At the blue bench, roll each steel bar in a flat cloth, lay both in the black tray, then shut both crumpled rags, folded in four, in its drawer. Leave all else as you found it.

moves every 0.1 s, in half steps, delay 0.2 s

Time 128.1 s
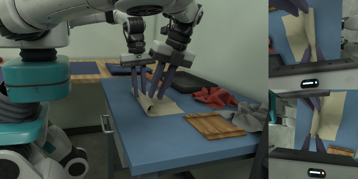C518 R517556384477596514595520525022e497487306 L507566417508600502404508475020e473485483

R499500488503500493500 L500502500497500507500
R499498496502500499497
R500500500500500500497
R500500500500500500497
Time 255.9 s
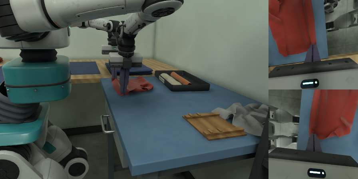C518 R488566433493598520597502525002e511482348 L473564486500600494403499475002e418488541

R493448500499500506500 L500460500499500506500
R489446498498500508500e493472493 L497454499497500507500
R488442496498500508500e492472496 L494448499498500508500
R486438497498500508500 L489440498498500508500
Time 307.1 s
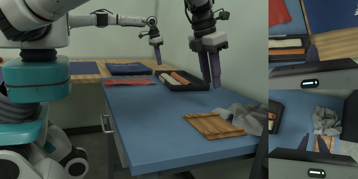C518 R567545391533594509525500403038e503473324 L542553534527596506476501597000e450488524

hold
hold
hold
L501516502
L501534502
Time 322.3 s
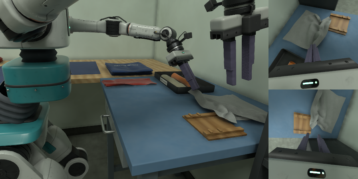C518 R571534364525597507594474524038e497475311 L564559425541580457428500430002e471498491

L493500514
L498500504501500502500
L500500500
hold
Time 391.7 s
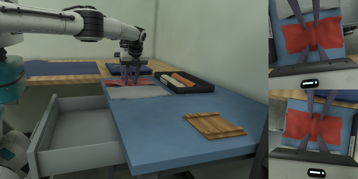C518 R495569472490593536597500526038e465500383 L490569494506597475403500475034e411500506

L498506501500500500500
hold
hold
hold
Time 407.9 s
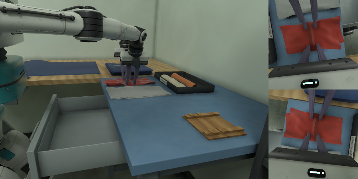C518 R495569472489593536597501526029e465501383 L490569494507597475403500475029e411500507

hold
L501504502500500500500
hold
hold
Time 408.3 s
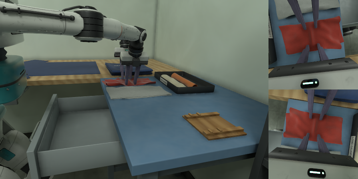C518 R495569472489593536597501526036e465501383 L490569494506597475403499475036e411500506

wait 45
R500504500499500498506 L500504500500498500506
hold
hold
hold
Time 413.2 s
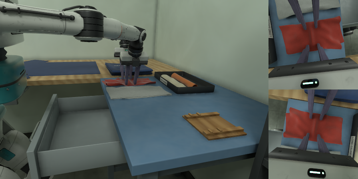C518 R495569472490593536597500526036e465500382 L490569494507597475403500474042e411500507

hold
hold
R502502499500500500507 L500502500500500500507
R502498499 L500498500
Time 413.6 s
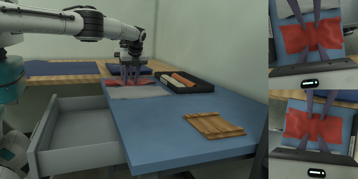C518 R495569472490593536597500526041e465500382 L490569494507597475403500474042e411500507

R503494501498500501508 L500494500500500500508
R501490502 L500490500
R498490501501500502519 L500490500500502500519
L500496500
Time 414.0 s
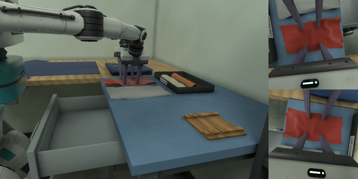C518 R496568472490593536597501526056e465500383 L490568494507597475403500474056e410499507

hold
hold
R500502500499500498515 L500500500500498500515
L500500500
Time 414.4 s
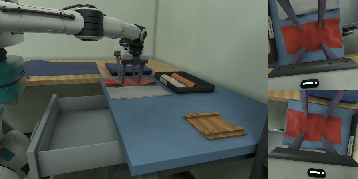C518 R496567472489593536597501526075e465500383 L490567494506597475403500475075e410499507

R500500500500500500500
hold
R500500500
hold
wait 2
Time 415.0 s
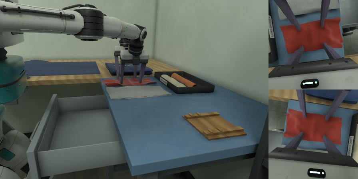C518 R496567472490593536597501526090e465500383 L490567494507597475403500474090e410499507

L500502500
R500504500 L500504500
R500506500 L500506500
R500508500 L500508500
R500508500 L500510500
R500508500 L500508500
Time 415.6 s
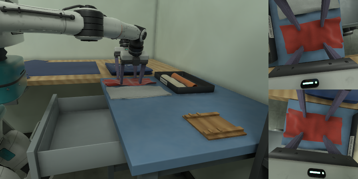C518 R496568472490593536597501526090e465500383 L490568494507597475403500474090e410500507

R500506500 L500506500
hold
hold
hold
R500506500500500500492 L500506500499502503492
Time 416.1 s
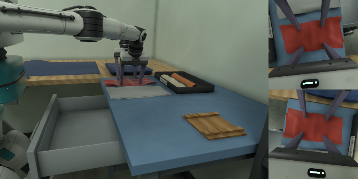C518 R496569472490593536597500526090e465501383 L490569494507597475403500474090e410500507

hold
L500506500500500500500
hold
hold
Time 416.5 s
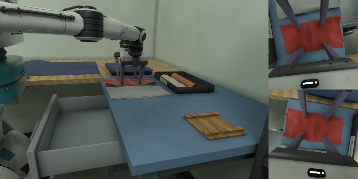C518 R496569472490593536597500526082e465501382 L490569494507597475403500475090e411500506

hold
R500506500498500501495 L500506500498500501495
hold
hold
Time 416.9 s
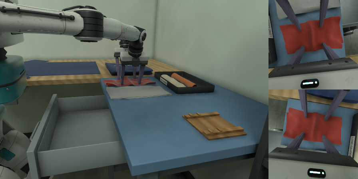C518 R496569472490593536597500526077e465501383 L490569494507597475403500475078e411500506

L500506500501500502500
R500506500500500500494 L500506500501500502494
hold
L500506500500500500497
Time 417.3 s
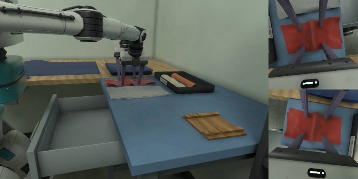C518 R496569472490593536597500526072e465501383 L490569494506597475403500475072e411500506

hold
hold
hold
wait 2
L498506501499500503503
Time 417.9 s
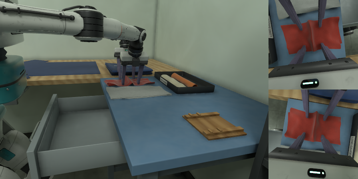C518 R496569472490593536597500526072e465501382 L490569494507597475403500475069e411500506

hold
hold
L499506498500500500500
hold
L500506500500500500497
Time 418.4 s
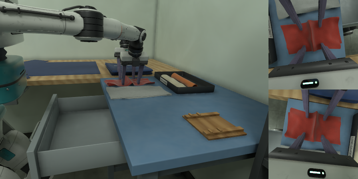C518 R496569472490593536597500526072e465501382 L490569494506597475403500475072e411500506

hold
hold
hold
hold
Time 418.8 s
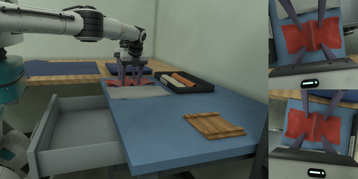C518 R496569472490593536597500526072e465501382 L490569494507597475403500475069e411500507

hold
hold
hold
L500506500499500503503
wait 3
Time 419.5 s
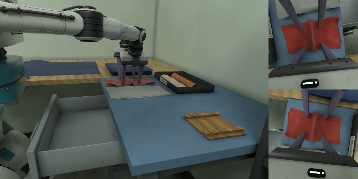C518 R496569472490593536597500526072e465501382 L490569494506597475403499475069e411500506

hold
L500506500500498500497
hold
hold
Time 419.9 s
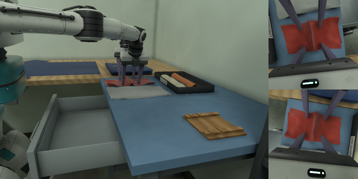C518 R496569472490593536597500526072e465501382 L490569494507597475403500474072e411500506

L498506501498500501509
hold
hold
L500506500501500502500
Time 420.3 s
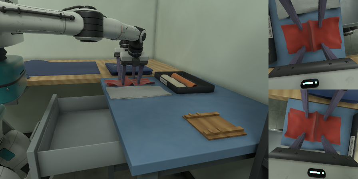C518 R496569472490593536597500526072e465501382 L490569494507596474403500474072e411500507

hold
hold
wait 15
R500506500498500501492 L498506501498500501494
hold
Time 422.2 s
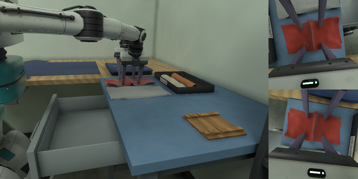C518 R496569472490593536597500526072e465501382 L490569494507597475403500474071e411500506

L500506500501500502493
L500506500501500502500
R500506500501500502500
hold
